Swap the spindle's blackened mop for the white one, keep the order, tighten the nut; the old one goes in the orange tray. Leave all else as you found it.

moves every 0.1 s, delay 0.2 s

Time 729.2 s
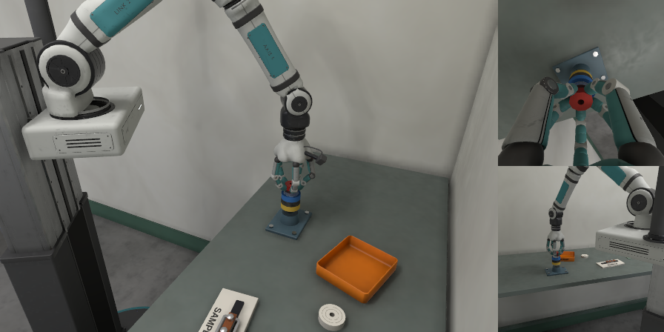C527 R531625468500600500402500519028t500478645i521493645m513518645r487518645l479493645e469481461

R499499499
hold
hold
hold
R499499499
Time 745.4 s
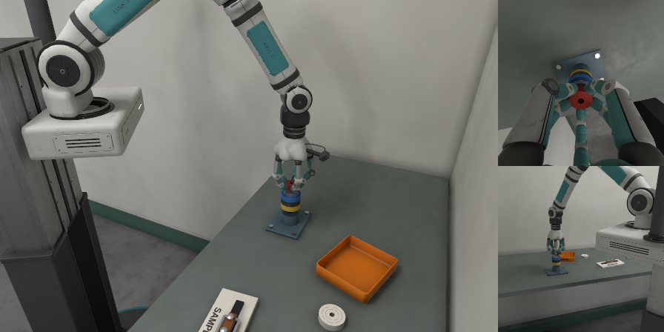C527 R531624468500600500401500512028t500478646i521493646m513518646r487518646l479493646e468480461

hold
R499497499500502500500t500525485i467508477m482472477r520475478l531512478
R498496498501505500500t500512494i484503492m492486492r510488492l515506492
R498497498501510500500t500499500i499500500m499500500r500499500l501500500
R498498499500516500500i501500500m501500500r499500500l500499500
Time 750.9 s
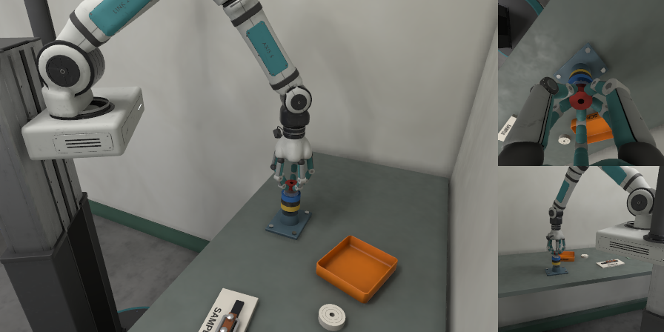C527 R531624468501600500585500447027t500478645i521494645m513518645r488518644l479494645e468480461

R498496499500447500500
R499496499500447500500m481472477r519474479l532510478
R499496499500447500500
R498496499500447500500
R498496499500447499500
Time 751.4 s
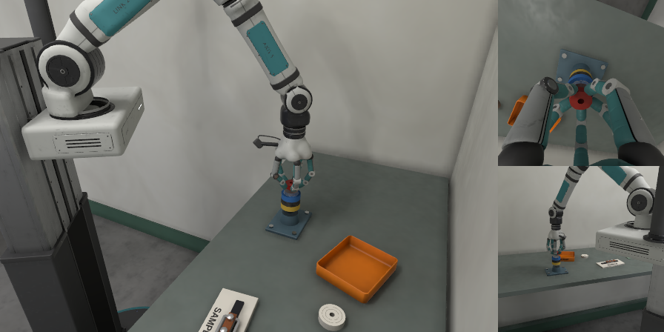C527 R531624468500600501586500551027t500478645i521494645m513518645r487518645l479493645e468480461

R499496499500447499500
R499496499499447500500
R499496499499447500500
R499496499500447500500
R499496498500447500500
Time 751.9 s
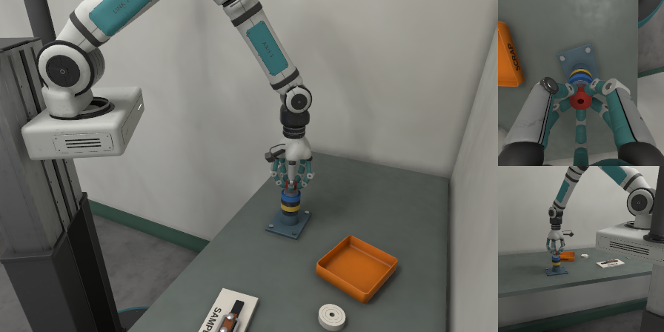C527 R531624468500600500504500600027t500478645i521494645m512518645r487518645l479493645e468480461

R499496499500447500500
R499496499500447500500
R499495499500447500500
R499495499500447499500i469507478m483472477l532511476
R499495499500457499500
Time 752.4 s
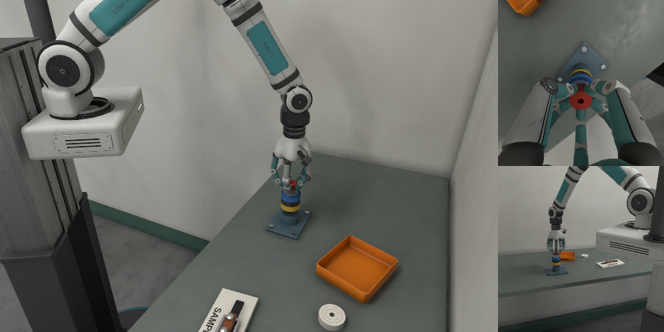C527 R530623468500600500418500558027t500478645i521494645m512518645r487518645l479493645e468480461

R499495499500478500500
hold
R499496499500499500500
hold
hold
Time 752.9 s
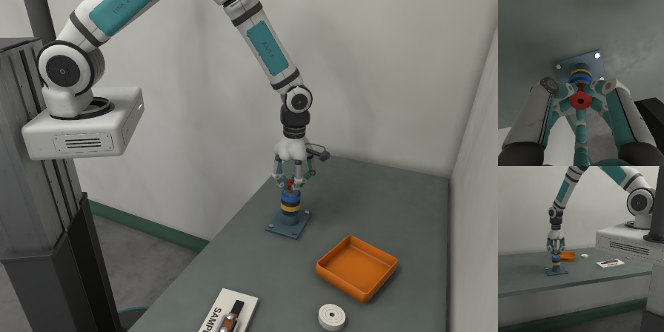C527 R531623468500600500401500512027t500478645i521493645m513517645r487518645l479493645e468480461

R499499499
hold
hold
hold
R499497499500502500500t500516491i478505488m488481487r513483488l522507487
R499496499500505500500t500504499i494501498m497495498r503496498l506502498
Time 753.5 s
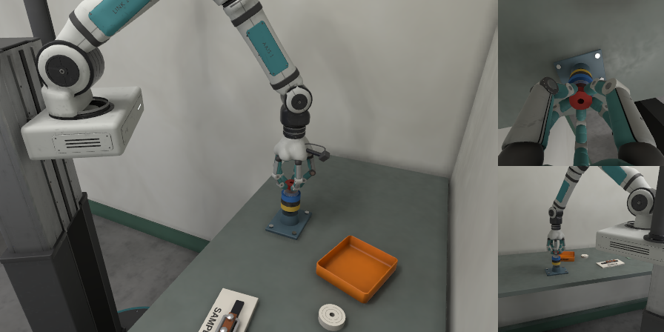C527 R531624468500600500401500512027t500478645i521493645m513517645r488518645l479493645e468480461

R499496499500509500500t500499500i500501500m500501500r499500500l500499500
R499498499500516500500i500500499r499500500
R499499499500531500500t500500499i500500499m500500499r500500499l500500499
R499499499500546500500t500500499i500500499m500500499r500500499l500500499
R499499499500552500500t500497499i503499499m501502499r498502499l497499499
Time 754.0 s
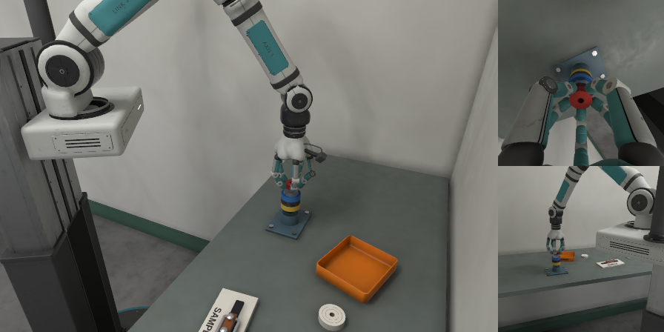C527 R531623468500600500405500532032t500475646i523492646m514519646r486520646l477493646e468480461

R499499499500553500500t500492500i508498500m505507500r495506500l492497500
R499499499500553500500t500490501i510498501m506509500r493507501l491496500
R499499499500553500500t500494501i507498501m504507501l493497501
R498499499500553500500t500498501i503499501m502503501r498503501l497499501
R498499499501553500500r500501501l500500501
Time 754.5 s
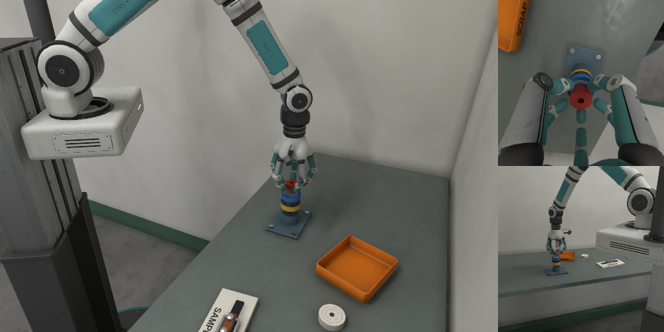C527 R531623468500600500473500596048t500467646i530490645m519526645r482526645l469490646e468480461

R499499499501553500500
R500499499500553500500
R499499499500553500500
R499499499500553500500
R499499499500553500500
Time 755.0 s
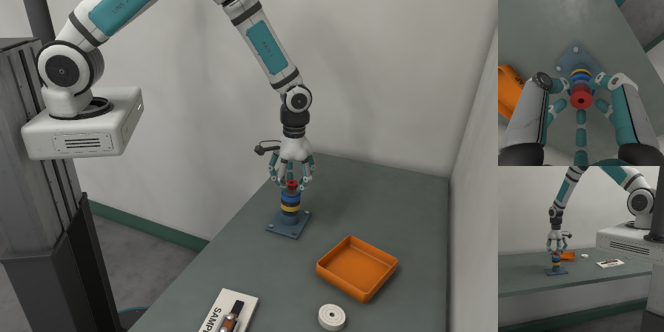C527 R531623468500600500566500575051t500466646i532490646m520527646r480527647l468490647e468480461

R499499499501553500500
R499499499501553500500
R499499499500553500500
R499499499500553500500
R499499499501553500500
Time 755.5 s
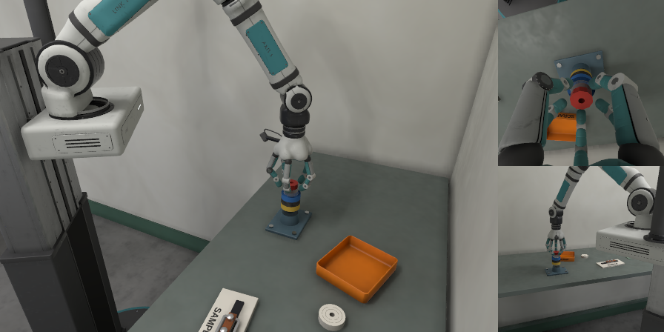C527 R530623468500600500599500485051t500466646i532490646m520527646r480527647l468490647e468480461

R499499499501553500500
R499499499500553500500
R499499499500553500500
R499499499500553500500
R499499499501553500500
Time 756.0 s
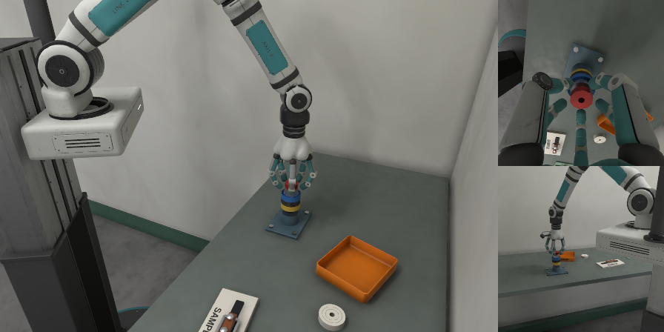C527 R530623468500600500541500409051t500466646i532490646m520527646r481527647l468490647e468480461

R499499499501553500500
R499499499500553500500
R499499499500552500500
R499499500500552500500r500499500l501500500
R499499499500546500500t500504500i497501500m498497500r502496500l504501500
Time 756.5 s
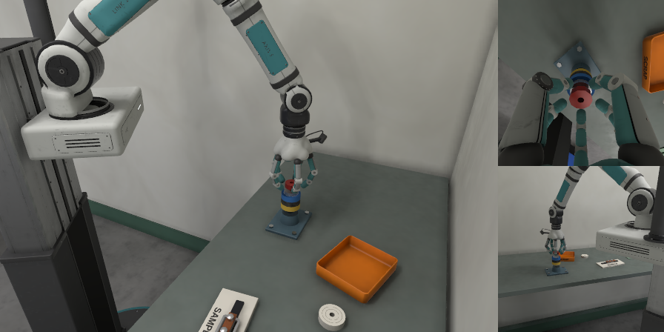C527 R530623468500600500446500416051t500466646i532490646m520527646r481527647l468490647e468480461

R499499499500535500500t500507500i494502500m496494500r504494500l507503500
R499499499500522500500t500510500i491503500m494492500r506492500l510504500
R499499499500511500500t500511500i489503500m493491500r507491500l511504500
Rt500505500i490503500m494492500r503496500l506502500
R499499499500498500500t500499500i496501500m497496500r502498500l501500499
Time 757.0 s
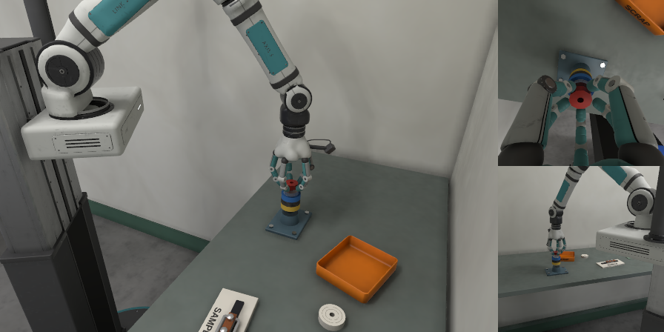C527 R530623468500600500407500464039t500473647i528491646m517523647r484522647l474492647e468480461

R499500499500493500500t500509496i491503495m494492495r507490494l513503494
R499500499500488500500t500519490i478507486m486481485r515479485l526508484
R499500499500480500500t500522488i474508483m485478483r517477482l530510481
R499499499500471500500i475508484
R499499499500461500500r516478484l528508483
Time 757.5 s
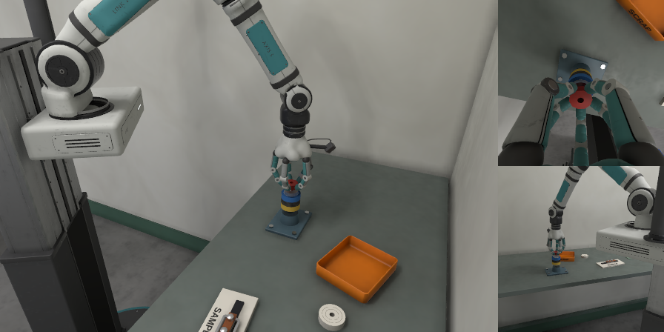C527 R530623468500600500411500455029t500477647i522493646m513518646r487518646l478493647e468480461

R499498499500453500500
R499498499500449500500t500521489i474509483m483478483r516476483l529508482
R499498499500447500500t500523486i471510479m481476479r517473479l532509478
R499498499500447500500t500527483i466511475m478472474r520470474l536510473
R499498499500447500500
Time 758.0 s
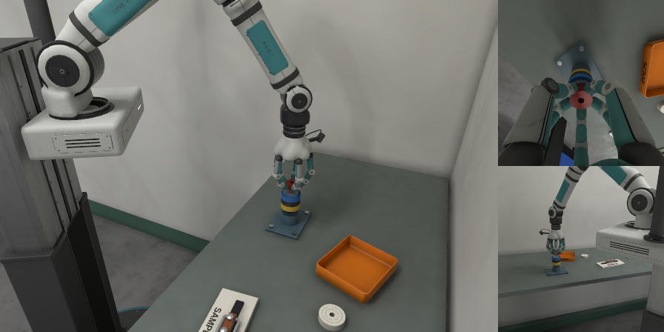C527 R531623468500600500471500404028t500477646i522493646m514518646r488518646l478494647e468480461

R499498499500447500500i467511475
R499498499500447500500
R499497499500447500500
R498497499500447500500
R498497499500447500500
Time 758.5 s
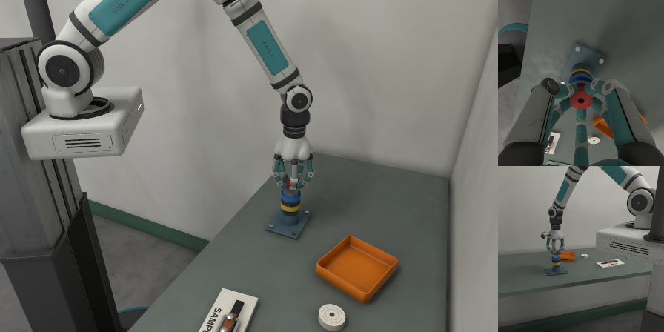C527 R531623468500600500565500424028t500478646i521493646m513518646r488518646l479494646e468480461

R498497499500447500500
R498497499500447500500
R498497499500447500500
R498497499500447500500
R498497499500447500500r519469474
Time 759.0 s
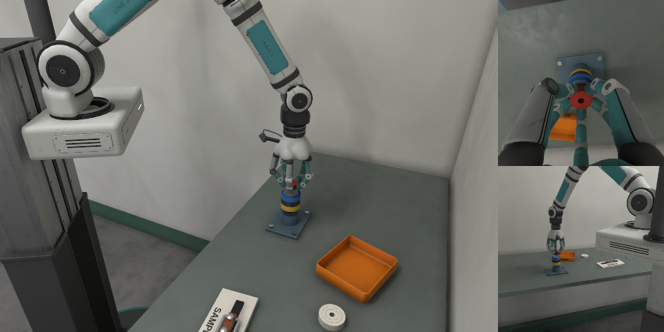C527 R531623468500600500600500503028t500478646i521493646m513518646r488518646l479494646e468480461

R498497499500447500500
R498497499500447500500
R498497499500447500500
R498496499500447500500
R498496499500447500500
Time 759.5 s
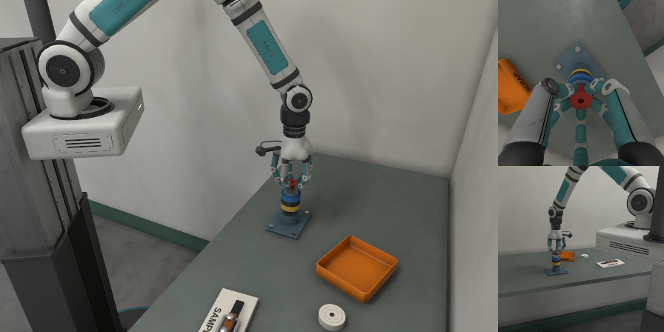C527 R531623468500600500544500590028t500478646i521493646m513518646r487518646l479494646e468480461

R498496499500447500500
R499496499500447500500
R499497499500447500500
R499499499500447500500
R499500499500447500500
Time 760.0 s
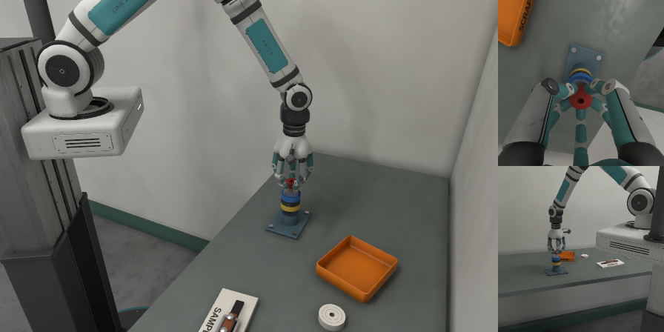C527 R530622468500600500448500586028t500478646i521493645m513518646r487518646l479494646e467479461

R499499499500447499500
R499499499500457499500
R499499499500478500500
R499499499
Rt500526484i467510476m480471475l536511474
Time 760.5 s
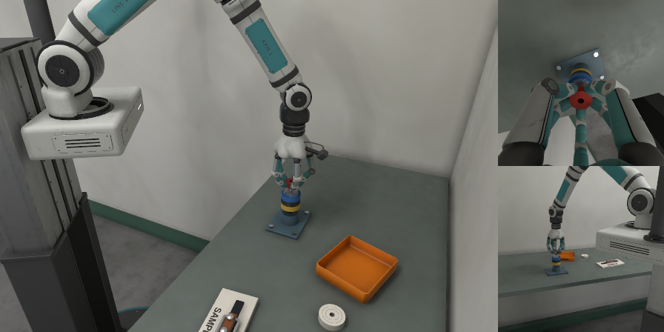C527 R530622468501600500401501515028t500478646i521493645m513518646r487518646l479494646e467479461

R499499499500500500500
R499495499500501500500
R500487500500504500500
R505483504500507500500
R514487512500508500500
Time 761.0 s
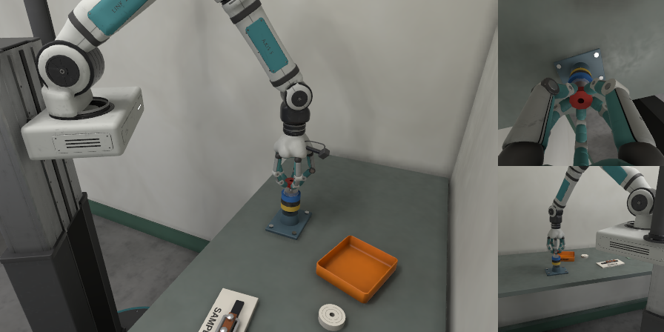C527 R530622468500600500401500514028t500478646i521493646m513517646r487518646l479494646e467479461

R524496520501510500500
R532507528501513500500
R536515532500514500500
R537519533500514500500
R535523531500513499500
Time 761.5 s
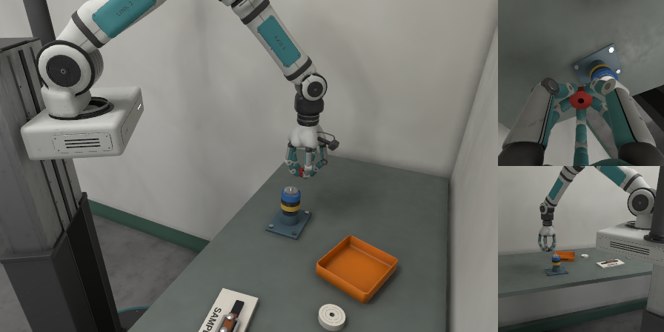C527 R543619478500600500406500534028t500478646i521493646m513517646r487518646l479494646e470483465

R532529528500511499500m478472475r518469475l536509474
R527536523501510499500
R520544517501509499500
R512545510500507499500
R505540504500505499500
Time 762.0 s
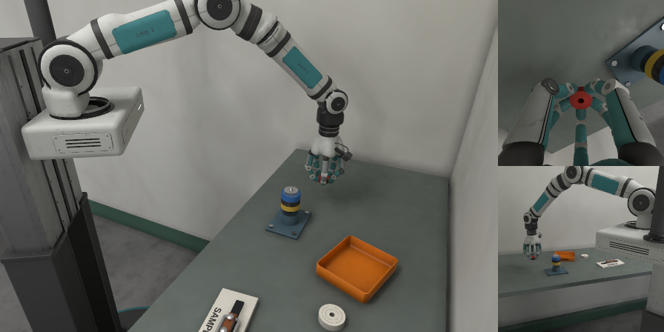C527 R560636494500600500415500553028t500478646i521493646m513518646r487518646l479493646e481507474

R501530500
R499519499
R499509498t500515492i480506489m487483488r511481488l522506488
Rt500501499i498501499m499498499r501498499l502501499
R499499499t500499500i501500500m500501500r499500500l499500500
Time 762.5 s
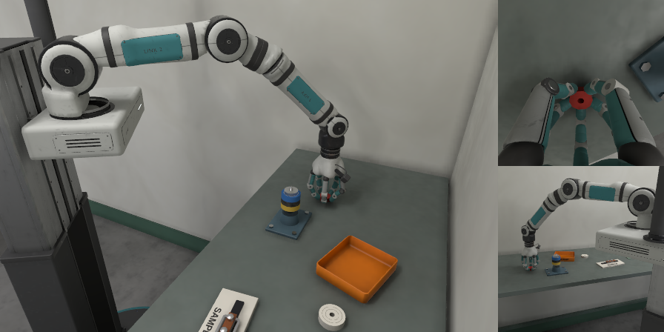C527 R563653496500600500419500558028t500477646i521493646m513518646r487518646l479493647e485526476

hold
Rt500500499m500500499r500500499
Rt500500499i500500499m500500499r500500499l500500499
Rt500496499i503499499m502503499r498503499l497499499
Rt500492500i508497500m505507500r495507500l492497499
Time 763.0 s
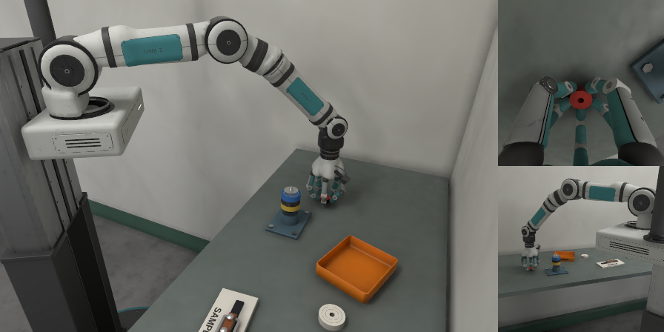C527 R563654496500600500419500558033t500475646i523492646m514520646r485520646l476493647e485527476

Ri509497500r495507500l492497499
Rt500496501i505498501r497505501l495498500
hold
Ri500500501
hold
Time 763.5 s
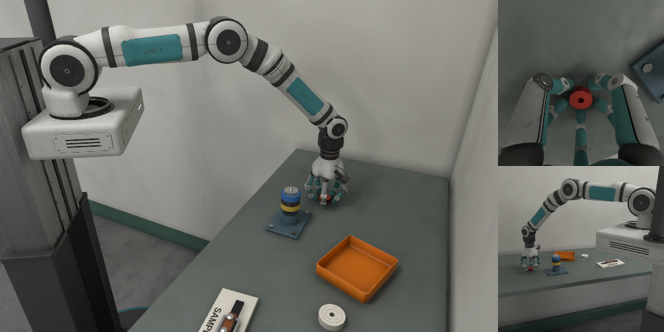C527 R563654496500600500419500558049t500467647i531490646m519526646r481527647l469490646e485527476

hold
hold
hold
R499500499
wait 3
R500490499
R499479499t500498500i502500500m501501501r499501500l499499501
R497467497t500495500i505499500m503504501r497504500l495498501
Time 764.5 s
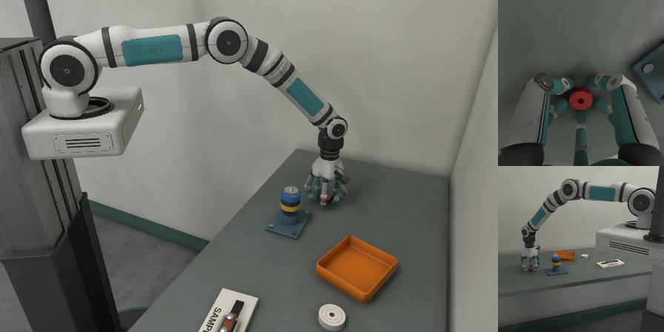C527 R563654496500600500419500558049t500467647i531490647m519527646r481527647l469490646e485527476

R493459494t500491500i508498500m505507500r495507500l492497500
R487455488t500492500i508497500m505507500r495507500l492497500
R480457482
R473463476i503499500r498502500l497499500
R468470472
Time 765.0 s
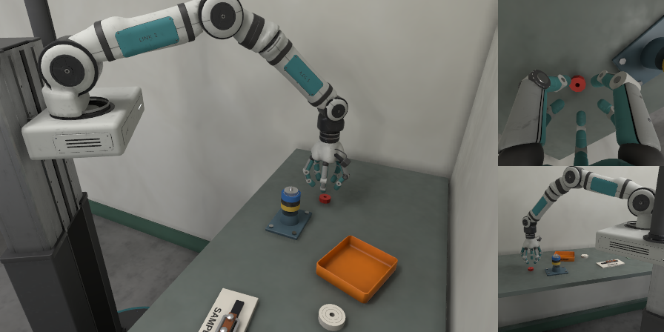C527 R560637494501600500419501558063t500460647i538488647m523532647r477532647l462488647e482510474

R465476469
R463480467
R463484467
R465488469
R473498476
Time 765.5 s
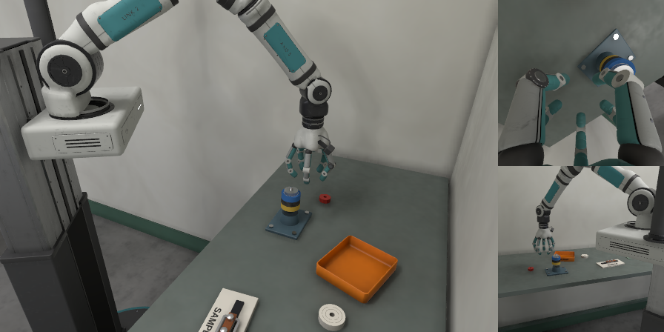C527 R543621479501600500419501558068t500458647i540487647m525534647r475534647l459487647e472486466

R481509483
R491522491
R497530497t500502500i498501500m499498500r501498500l502501500
R499526500t500506500i494502500m497495500r504495500l505502500
R499518500t500509500i491503500m495493500r506493500l508503500
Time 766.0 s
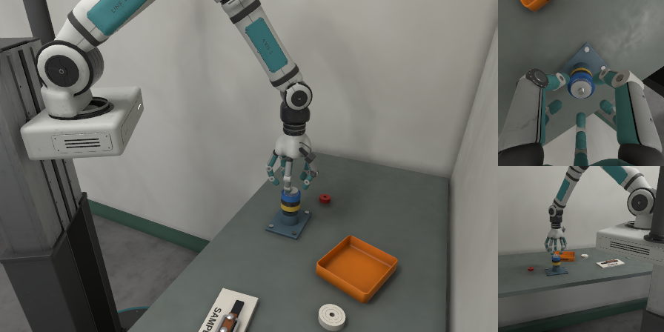C527 R531623468501600500419500558068t500458647i540487647m525534647r475534647l459487647e468480461

R499508499t500511500i489503500m494491500r507491500l510503500
R499502499t500506500i494502500m497496500r503495500l505502500
Rt500500499i495502500l505502500
Rt500506498i492503497m495493497r505493497l508502497
R499498499t500515494i480506491m488483491r513483491l519506491
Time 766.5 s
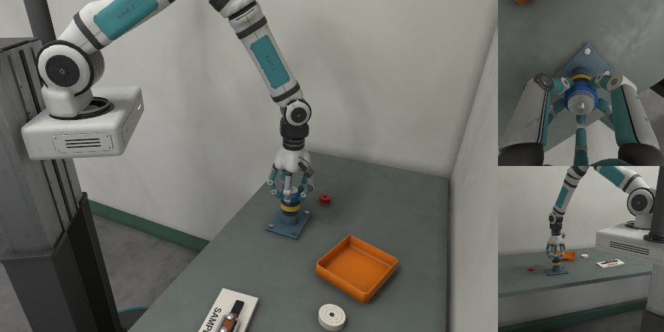C527 R531632468500600500419500558052t500467647i532490648m520528647r480528648l467489647e472486461

R499491499t500523489i470510483m481474484r519474483l529509484
R499483499t500525488i468510481m480472482r520472481l532510482
R499478499t500524488i468511481
R499477500m481473482
R500477502
R501480507
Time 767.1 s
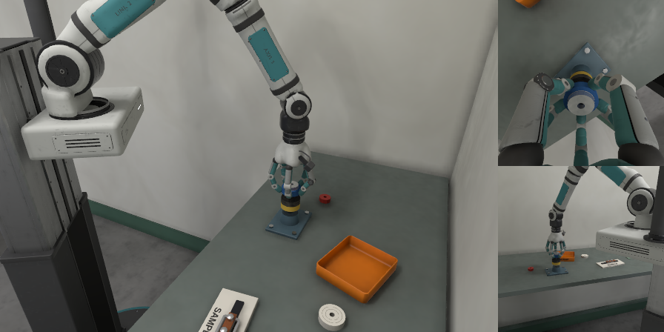C527 R531627468500600500419500558048t500468646i530490646m519527646r481526646l469491646e469482461

R503488520
R506498533
R507508542
R508515546
R508519546
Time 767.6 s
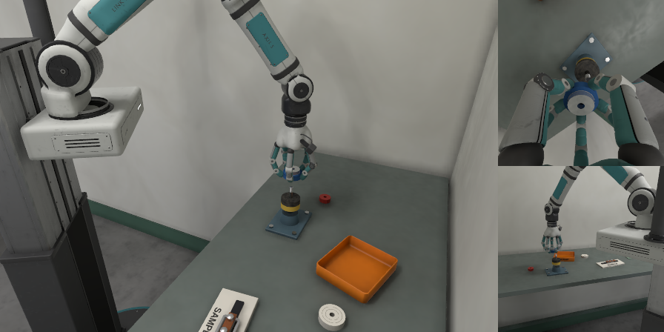C527 R532619477500600500419500558048t500468646i530490646m519527646r481526646l469491646e466479465

R508521545
R507527541m482473482l531508482
R506534535
R504541525
R503544516
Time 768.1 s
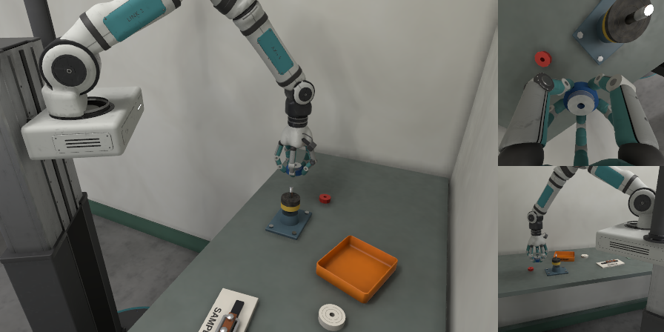C527 R537630501500600499419500558048t500468646i530490646m519527646r481526646l469491646e472492479

R501539507
R499531501
R499520499
R499511499t500518492i476509487m486479488r515479487l524506488
R499504499t500506498i491503497m495492497r505492497l509502497
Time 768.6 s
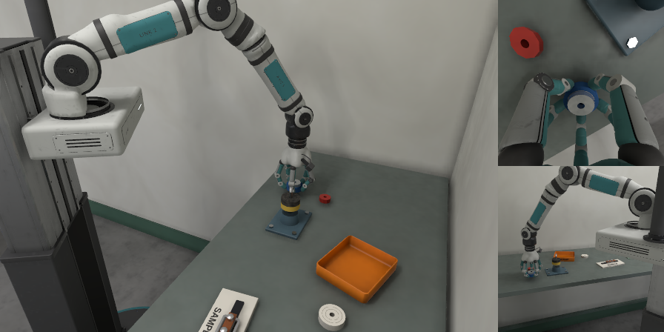C527 R539652510500600500419500558048t500468646i530490646m519527646r481526646l469490646e479510485

Rt500499500i500500501m500500501r500500501l500500501
Ri501500500m500501500r500501500l499500500
Rr500501500
Rt500500499i501500499m500500499r500501499l500500499
Rt500498499i503499499m502502499r499502499l498499499
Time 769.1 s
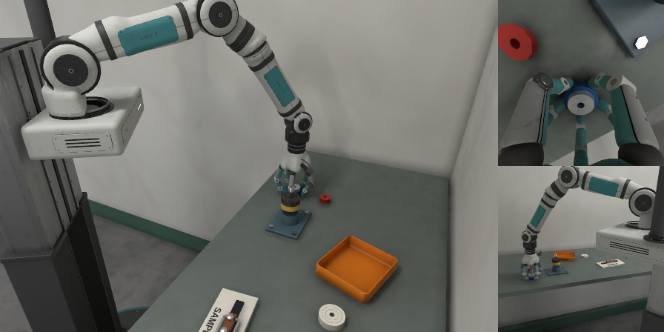C527 R539655510500600500419500558052t500466647i532489647m520528647r480527647l467490647e479513486

Rt500493500i507498500m504505500r496506500l494498500
Rt500493500i508498500m505506500r495507500l494497500
Rt500496500i508498500r495506500l496498500
Rt500499500m503504500r496504500
Ri502499500m502502500r498502500
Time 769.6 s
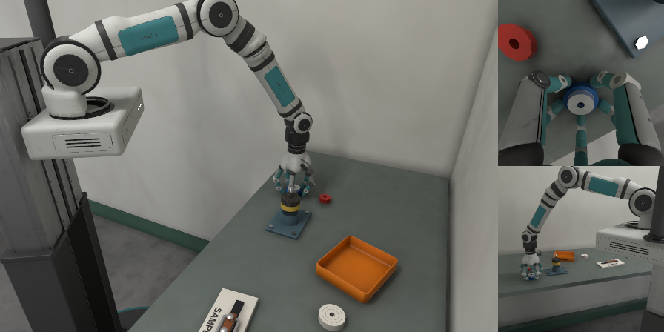C527 R539655510500600500419500558059t500462646i535488646m522531646r478530646l464489646e479513486

Ri498500500r501499500
hold
hold
R499490499m500500501r501499500
R499481499t500498500i501500500m501501500r499501500l499500500
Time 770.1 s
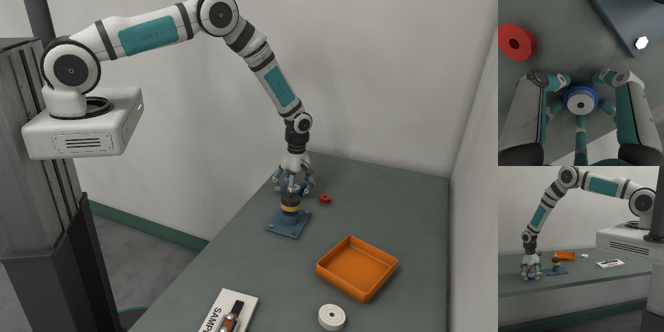C527 R539655510500600500419500558067t500460646i539487646m525535646r476534646l461487646e479513486

R499472498m500500501
R499466496m499499500
R498459489
R496456481
R494460471
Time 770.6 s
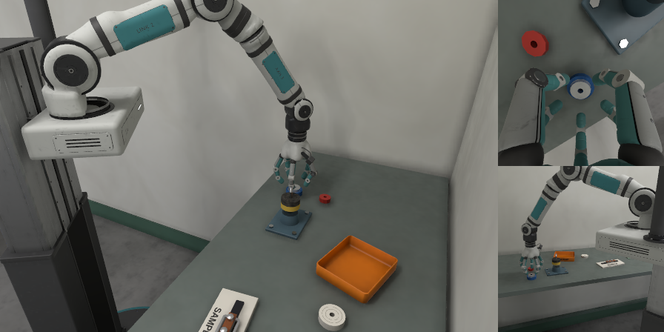C527 R539642509501600500419500558069t500458646i540487646m525535647r475534646l460487646e477504484

R492466463
R491473458
R490478455
R490481453
R491484453
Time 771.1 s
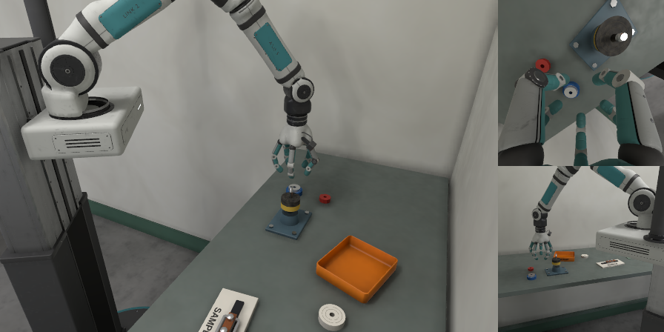C527 R536625493501600500419500558069t500458646i540487646m525534647r475535646l460487646e470486474

R491491458
R492499465
R495511477
R497522489
R499530497
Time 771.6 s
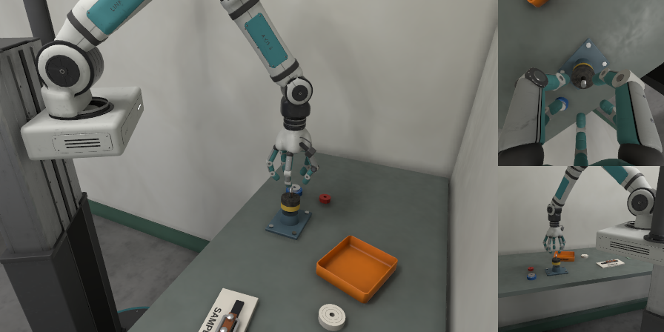C527 R531619471501600501419500558069t500458646i540487646m525534647r475535646l460487646e466478462

R500532499500501500500t500501500i499500500m499498500r501499500l501500500
R499527500t500504500i496501500m497495500r503496500l504501500
R499518499t500508500i493502500m495493500r505494500l508502500
R499508499t500510500i490503500m494491499r506492500l510503500
Rt500510500i491503500m497496499r506492500l509503500
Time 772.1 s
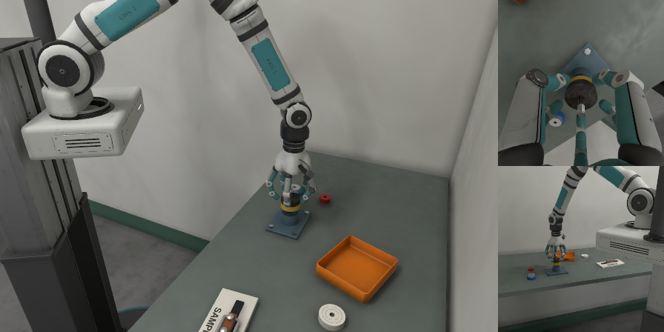C527 R531635468500600500419500559064t500460646i538487646m523532647r476533646l462488646e473487461

Rt500504500i496501500m499499500r502496500l501501500
Rt500503499i496502499m496495498r502496499l506502498
R499498499t500512494i483505492m488484492r510486492l518506492
R499490499t500521490i472509485m481474485r517476485l529509485
R499480499t500523488i469510482m480472482r519474482l532510482
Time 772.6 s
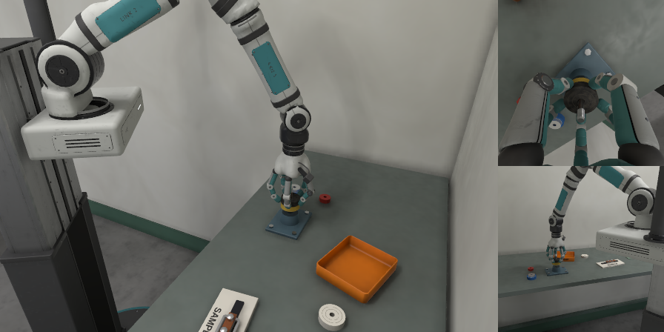C527 R531636468500600500419500559052t500467647i532490647m521528647r480528647l467490647e474488462

R499473499i470510483
R499471499r518475484
R500471498500500499500t500522489
R502472494500500497500l531509483
R509479484501500493500
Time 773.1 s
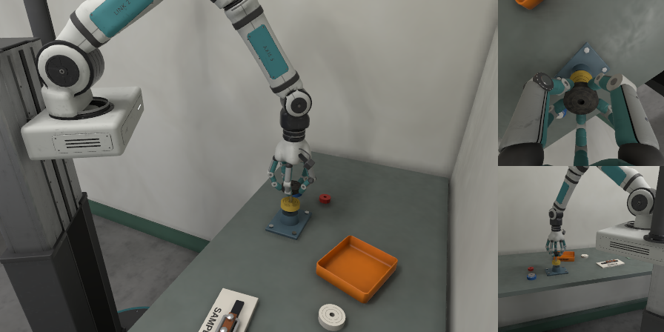C527 R531624468501600500419500559048t500468646i530490646m519526646r481526646l469490646e469481461

R516489472501500489500
R522500463500500485500
R525508459499500482500
R527511457498500485500
R528512456497500490500
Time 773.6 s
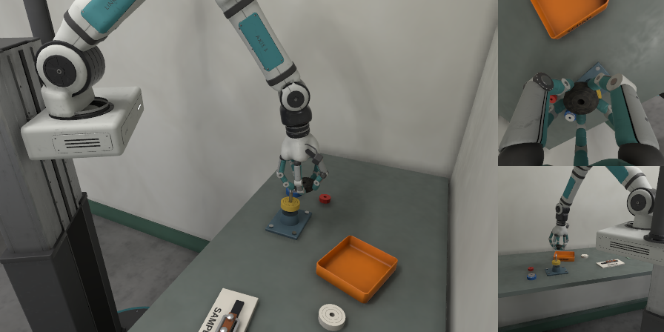C527 R539618455520598501421516559048t500468646i530490646m519526646r481526646l469490646e464476455

R530513455497501495500m482473483l532508483
R530513454497501501500
R531514454498500507500
R530516457500500512500
R524521465501500514500
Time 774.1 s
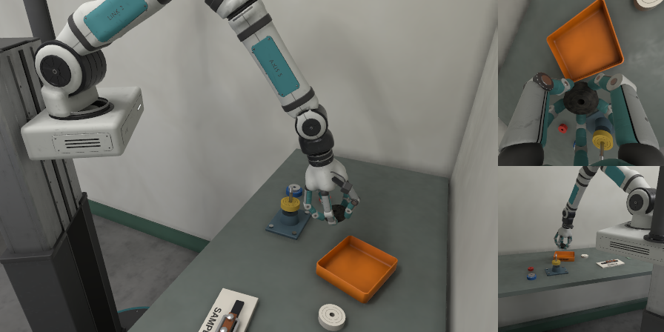C527 R556625431529596496423525558048t500468646i530490646m519526646r481526646l469490646e472485444

R518525473502500514500
R512525482502500512500i471511484
R507521491502500509500
R503514497501500506500
hold
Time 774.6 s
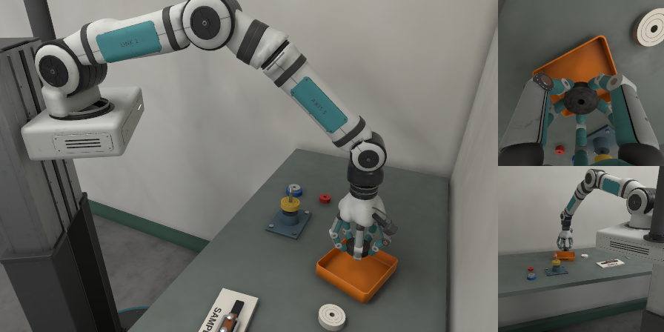C527 R566637416506600499419505559048t500468646i530490646m519526646r481526646l469490646e483512435

R499500500
hold
hold
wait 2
R499499501i471511483l532507482
R499499502
